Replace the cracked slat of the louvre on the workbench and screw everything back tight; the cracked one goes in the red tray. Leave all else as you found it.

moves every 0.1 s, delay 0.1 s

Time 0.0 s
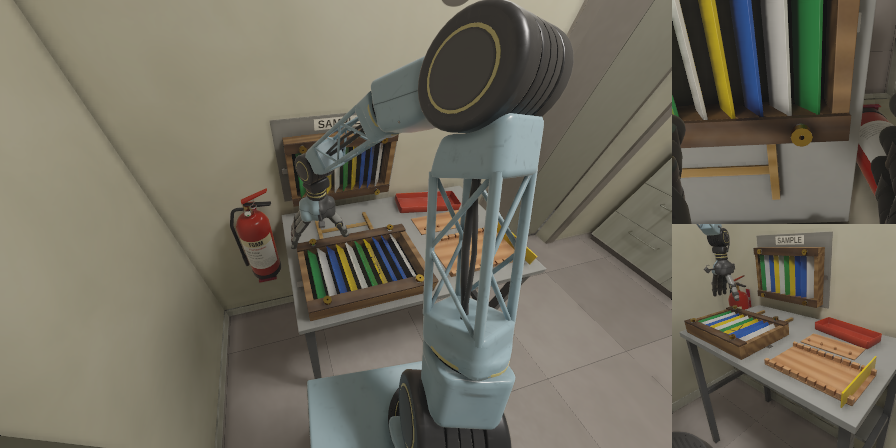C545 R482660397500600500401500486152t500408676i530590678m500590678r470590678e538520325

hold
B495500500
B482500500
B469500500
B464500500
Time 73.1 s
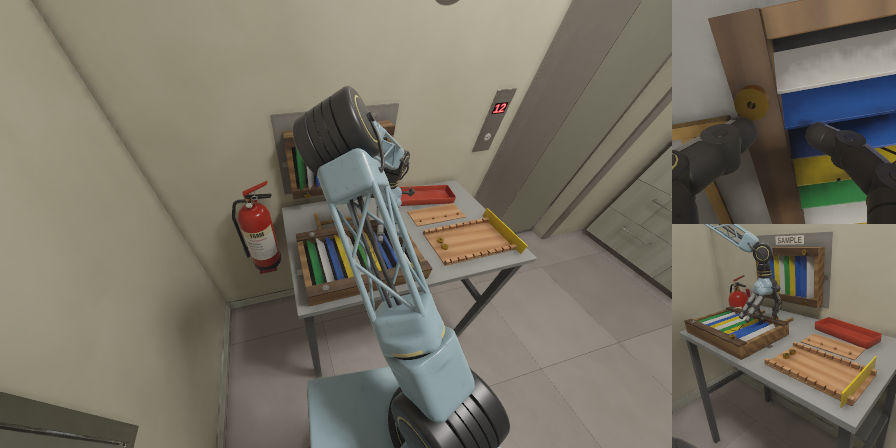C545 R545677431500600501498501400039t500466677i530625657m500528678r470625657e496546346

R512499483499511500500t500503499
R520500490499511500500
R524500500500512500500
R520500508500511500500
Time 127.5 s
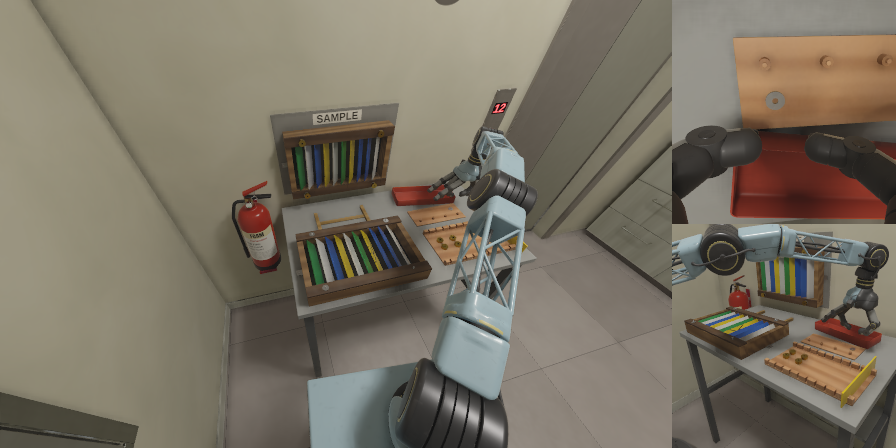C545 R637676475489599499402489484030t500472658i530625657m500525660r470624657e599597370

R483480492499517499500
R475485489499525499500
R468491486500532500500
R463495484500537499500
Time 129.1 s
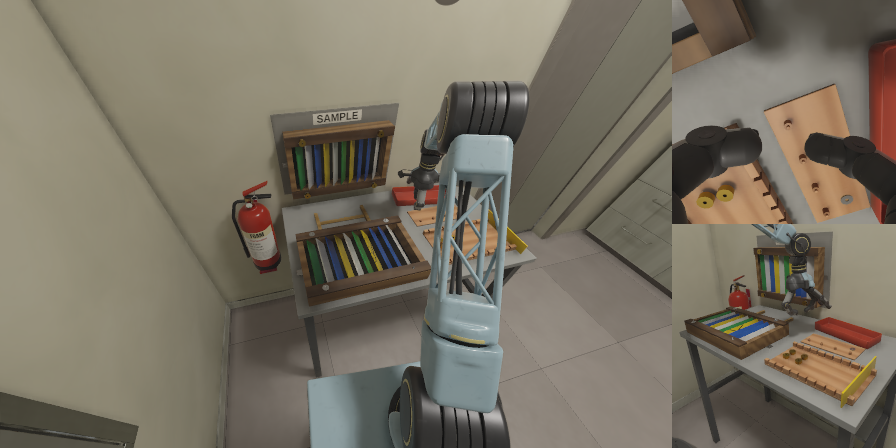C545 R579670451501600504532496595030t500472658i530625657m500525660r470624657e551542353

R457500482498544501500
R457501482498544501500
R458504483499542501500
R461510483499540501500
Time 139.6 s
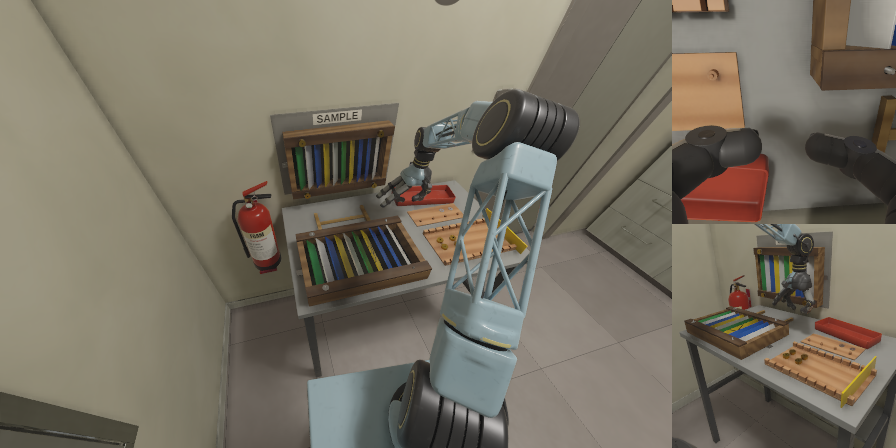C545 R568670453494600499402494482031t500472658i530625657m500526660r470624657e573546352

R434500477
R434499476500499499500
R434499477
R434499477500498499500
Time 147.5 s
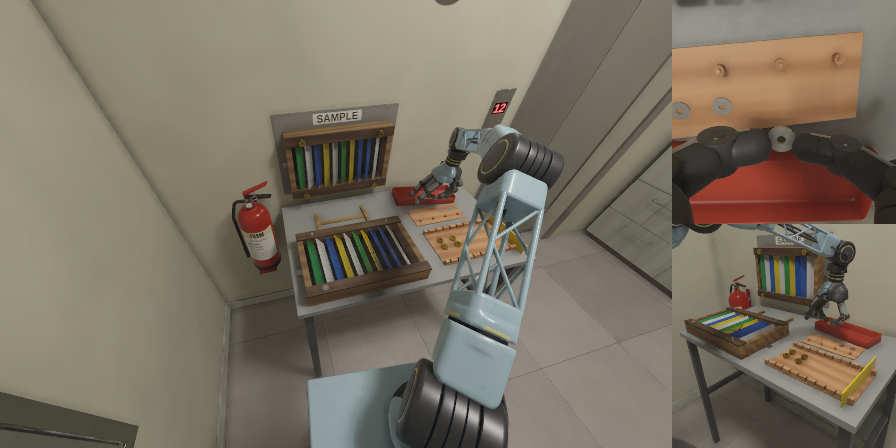C545 R612680469490599499401490489014t500479658i530601674m500516660r470601674e594575364

R504534502
R504531502
R504527501
R503521501
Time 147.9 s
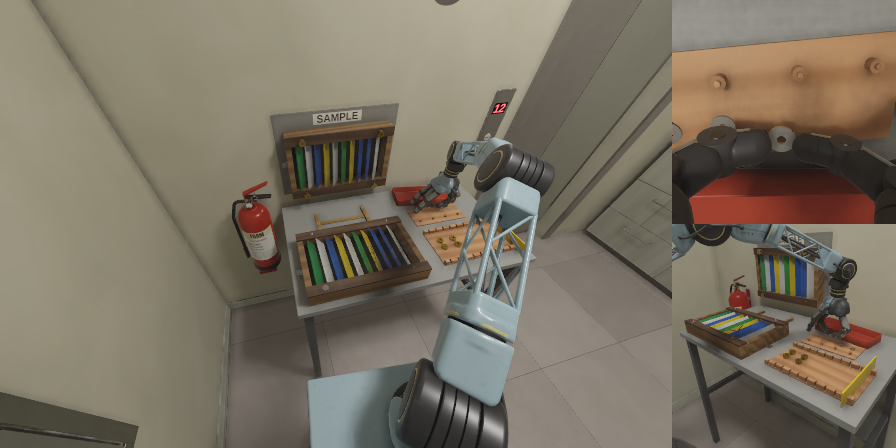C545 R614693469490599499401490489014t500479658i530601674m500516660r470601674e595582366

R502514500
R500508500
R500504500
R500502500
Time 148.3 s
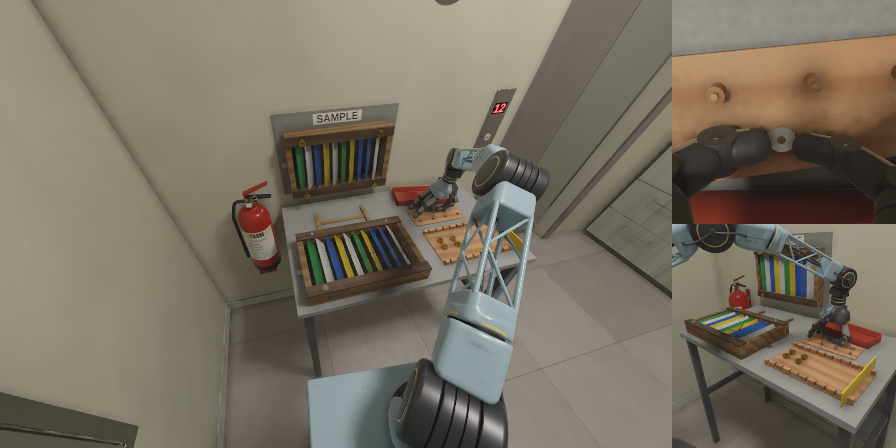C545 R615698470490599499401490489015t500479658i530601674m500516660r470601674e596584367

hold
hold
R500501500t500502499m500497499
R500500500t500500499m500499500
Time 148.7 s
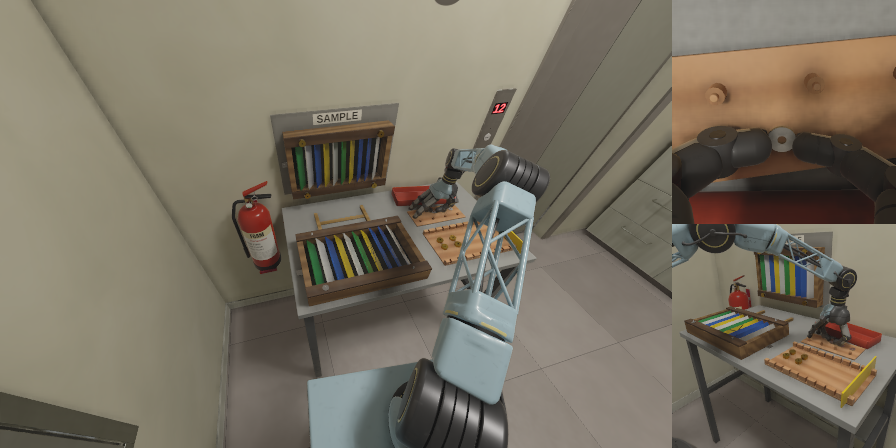C545 R615698470490599499401490489015t500479658i530601674m500516660r470601674e596584367

Rt500499500m500501500
hold
Rt500498501m500502500
Rt500498500m500502500
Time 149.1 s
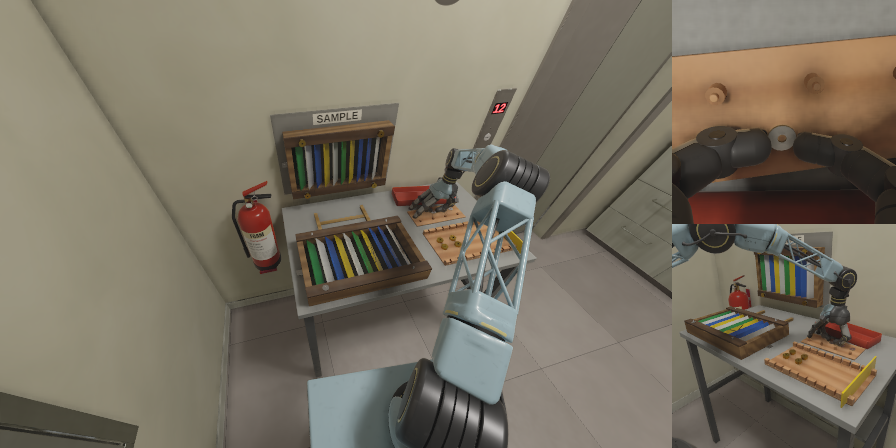C545 R615698470490599499401490489018t500478658i530601674m500518661r470601674e596584367

R500498500t500494501i500502499m500506500r500502499
R500496500t500491500i500511493m500508500r500512492
R500492500t500493500i500518488r500516490
R499488500t500497500i500516489r500516489
R499482500t500501500i500513490r500513490
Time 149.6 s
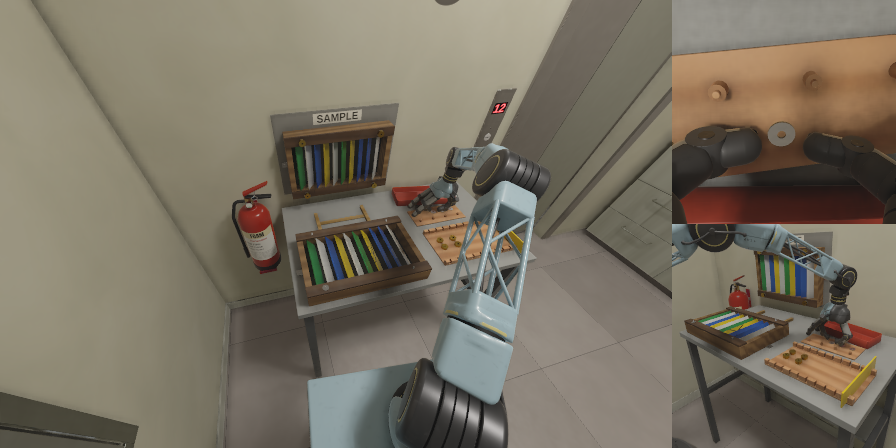C545 R615695470490599499401490489032t500471658i530617663m500526661r470616664e595583367

R500477500i500508494r500509493
R500473500i500506495r500506495
R500472500
R500472500r500501499
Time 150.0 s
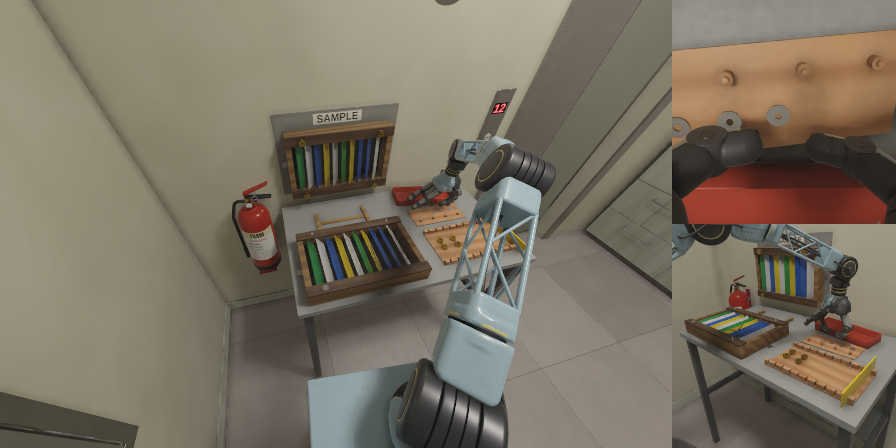C545 R615685470490599499401490489031t500472658i530624657m500526661r470624658e595578365

R500471499r500501499
R498472498
R494474495
R486478489
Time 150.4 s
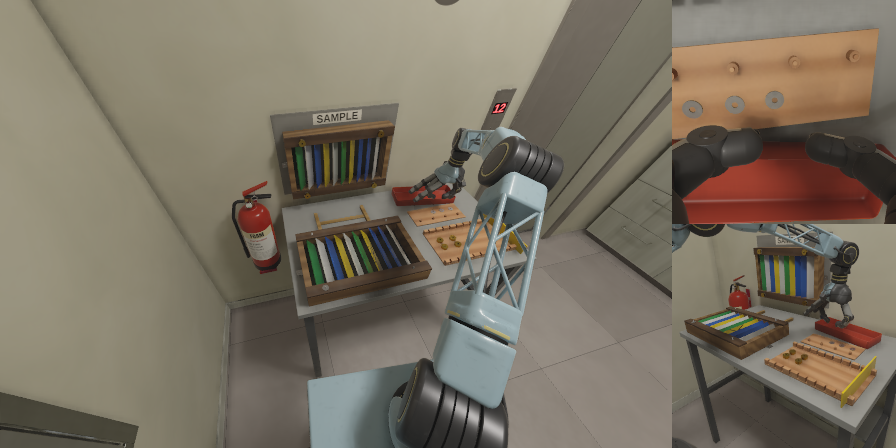C545 R614675469490599499401490489030t500472658i530624657m500526661r470624657e593572362

R478483480500499500500
R467489471
R459493463500499499500
R453497458499498499500
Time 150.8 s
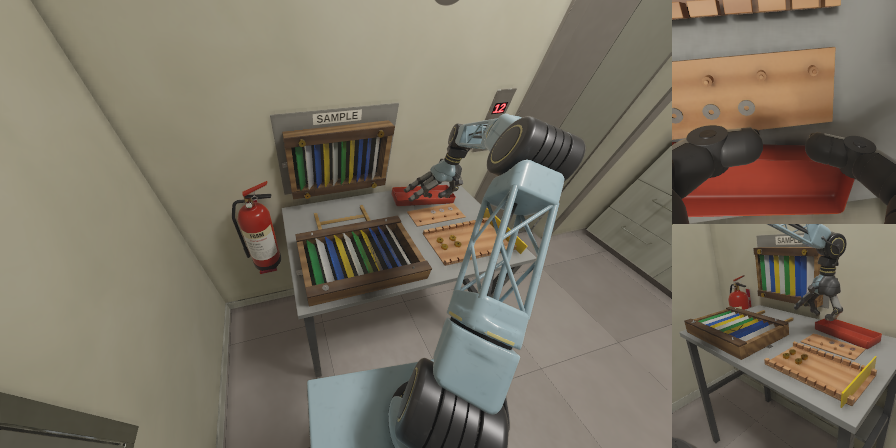C545 R599670457491600500401491488030t500472658i530625657m500526661r470624657e589557354

R451498456499498499500
R450500455
R449500454500499499500
R449499454500498499500
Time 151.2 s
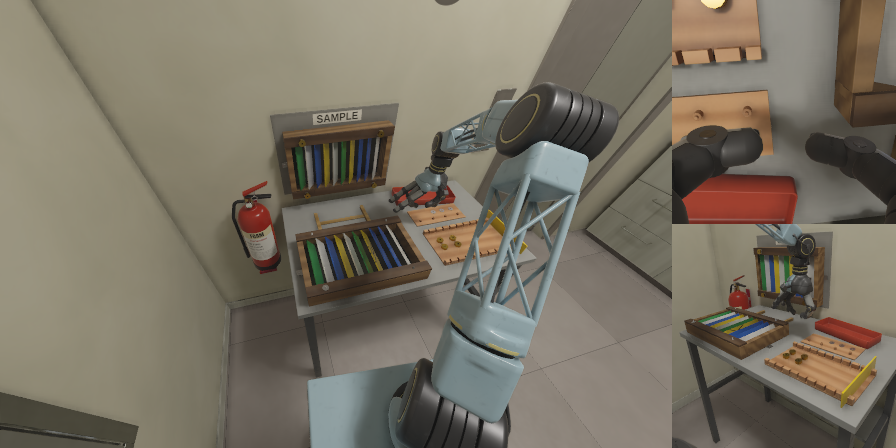C545 R582670441493600500401493486030t500472658i530625657m500526661r470624657e580540343

R449499455
R449499455499498500500
R449500455499498499500
R449499454
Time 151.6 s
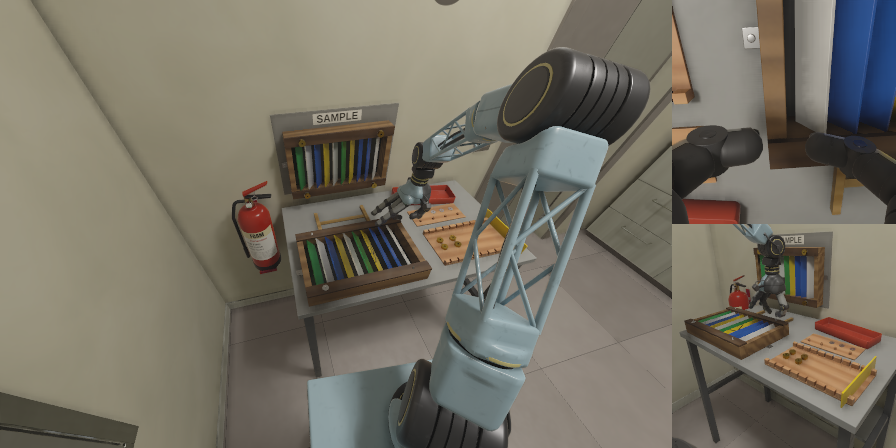C545 R561670423494600500402494483030t500472658i530625657m500526661r470624657e569529333

R449499455499499499500
R450499455499498500500
R449500455499498499500
R449500455500498499500
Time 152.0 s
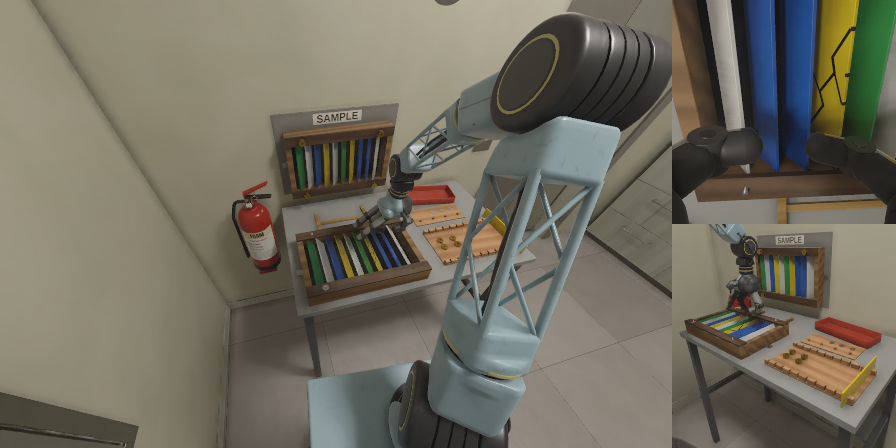C545 R541670405496600500402496481031t500472658i530625657m500526661r470624657e559521323

R449500455
R449499454499498500500
R450500455499498500500
R449500455499498499500
